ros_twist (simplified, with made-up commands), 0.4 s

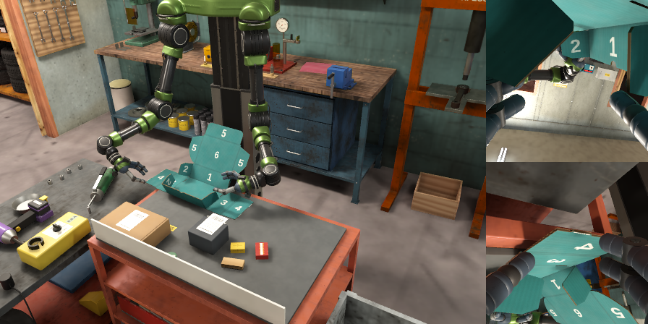R 487 -222 871, -43 59 -68, -85 -52 9, 56, tips 0 -37 146, 12 36 147, -12 36 147. L 464 209 928, 3 -98 -17, 99 5 -14, 74, tips 0 47 145, 12 -44 147, -12 -44 147. Base. Camera 1796 1015 1968, -76 -39 -52, -44 90 -4

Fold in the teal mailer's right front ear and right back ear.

right_twist: {linear: {x: -0.057, y: 0.137, z: 0.033}, angular: {x: 0.02, y: 0.03, z: -0.40}}
right_gripper: {position: 0.069}
right_thumb: {thumb_x: 0.000, thumb_y: -0.012, thumb_z: 0.000}
right_index: {index_x: 0.000, index_y: 0.013, index_z: 0.000}
right_middle: {middle_x: 0.000, middle_y: 0.013, middle_z: 0.000}
left_twist: {linear: {x: 0.013, y: 0.071, z: 0.012}, angular: {x: 0.30, y: -0.13, z: -0.18}}
left_gripper: {position: 0.090}
left_thumb: {thumb_x: 0.000, thumb_y: 0.015, thumb_z: 0.000}
left_index: {index_x: 0.000, index_y: -0.018, index_z: 0.000}
left_middle: {middle_x: 0.000, middle_y: -0.018, middle_z: 0.000}
cmd_vel: {linear: {x: 0.000, y: 0.000}, angular: {z: 0.000}}
